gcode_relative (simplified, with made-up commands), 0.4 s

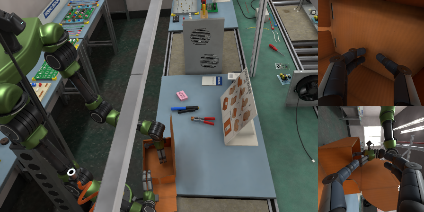R 490 -125 118, -13 98 14, -5 -14 99, 58, tips 0 -37 145, 12 38 147, -12 38 147. L 536 45 27, 12 -36 -93, -28 89 -38, 24, tips 0 21 145, 12 -20 146, -12 -20 146. Base. Camera 751 -872 1342, -15 71 -69, 99 10 -11

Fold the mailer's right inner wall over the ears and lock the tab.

T1 G91 G1 X-3.0 Y10.4 Z-12.0 A-14.9 B-4.7 C-0.9 S60.1
T2 G91 G1 X0.0 Y0.0 Z0.0 A0.0 B0.0 C0.0 S44.9
T2 M100 (thumb) 0.0 1.2 0.1
